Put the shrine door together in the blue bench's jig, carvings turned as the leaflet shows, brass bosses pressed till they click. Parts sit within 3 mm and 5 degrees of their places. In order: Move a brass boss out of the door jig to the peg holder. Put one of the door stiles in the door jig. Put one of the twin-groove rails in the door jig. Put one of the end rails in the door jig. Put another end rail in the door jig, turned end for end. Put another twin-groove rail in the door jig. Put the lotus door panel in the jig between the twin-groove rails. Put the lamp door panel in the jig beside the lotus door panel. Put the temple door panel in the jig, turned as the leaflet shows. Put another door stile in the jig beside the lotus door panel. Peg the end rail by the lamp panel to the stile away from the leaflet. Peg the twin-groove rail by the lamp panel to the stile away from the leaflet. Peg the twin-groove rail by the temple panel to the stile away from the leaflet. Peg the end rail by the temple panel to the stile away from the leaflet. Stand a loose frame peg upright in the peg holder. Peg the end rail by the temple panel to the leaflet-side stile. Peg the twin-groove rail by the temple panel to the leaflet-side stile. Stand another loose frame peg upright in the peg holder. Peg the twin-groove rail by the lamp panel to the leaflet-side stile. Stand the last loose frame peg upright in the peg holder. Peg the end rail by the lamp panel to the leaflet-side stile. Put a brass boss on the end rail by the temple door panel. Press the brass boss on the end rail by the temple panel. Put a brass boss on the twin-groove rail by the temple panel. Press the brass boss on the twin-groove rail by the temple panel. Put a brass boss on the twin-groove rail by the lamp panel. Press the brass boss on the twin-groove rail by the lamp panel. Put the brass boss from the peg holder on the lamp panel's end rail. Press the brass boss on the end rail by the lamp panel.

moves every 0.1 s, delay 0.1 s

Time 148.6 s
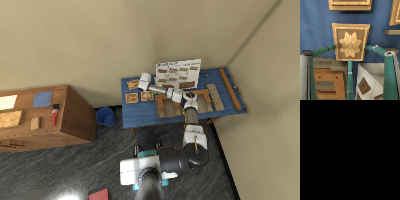C564 R502776395515599502537492593082t500439699i552534700m483511695e564690339

R508459494m512493496e518481503
R524463487
R541474480m510493497
R553485474
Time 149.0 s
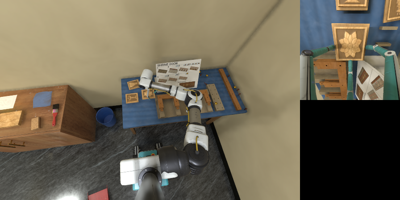C564 R509764392515599503537492593083t500439699i553533700m484511695e574685339

R558492472
R559496471i470465494m509493497e559494474
R559498471e557493471
R559499471e555491469
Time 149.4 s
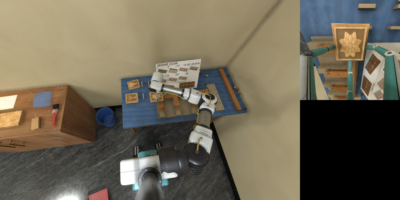C564 R529763383515599503537492593083t500439699i554533700m484511696e594684331

R558499471m508494497e553491466
R558499471e551489463
R559498471
R559498471i470465494m507494498
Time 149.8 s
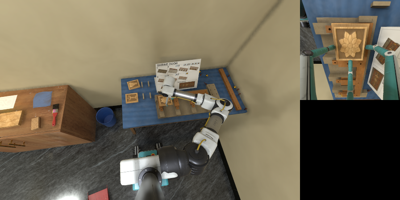C564 R546763375515599503537492593083t500439699i554533700m484511696e608681322

R559498471
R559499471
R558499471t501529498m506495498
R559500471
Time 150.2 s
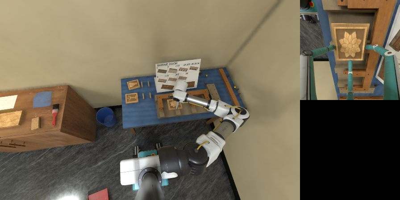C564 R569763365515599502537492593083t500439699i554533700m484511696e626675304

R556501473
R552505475t501529498i471464494m505495498
R541509480
R530514486
